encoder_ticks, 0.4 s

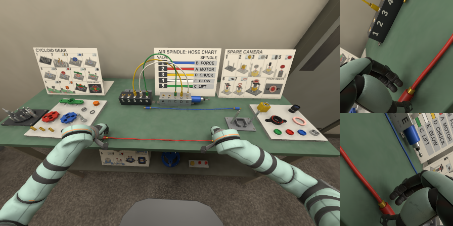R joints 33 44 -41 131 56 -129 98, 430 -199 22, 6 -26 -96, 100 1 5, 27, tips 13 20 104, 18 59 105, 3 59 105. L joints 7 44 -4 131 51 -106 57, 423 348 22, 4 26 -97, -100 -1 -5, 27, tips 12 -20 104, 18 -59 105, 3 -59 105. Torso joints 241. Base. Camera 143 4 515, 67 4 -74, 5 -100 -1
2423,2547,1585,3541,2684,586,3163,27,13,20,104,18,59,105,3,59,105,2127,2548,2007,3535,2623,846,2700,27,12,-20,104,18,-59,105,3,-59,105,241,0,0,2048

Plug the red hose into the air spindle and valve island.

2416,2551,1571,3529,2652,622,3151,27,13,19,104,18,58,105,4,59,105,2119,2544,1997,3524,2599,872,2691,27,12,-20,104,17,-58,105,3,-59,105,241,0,0,2048
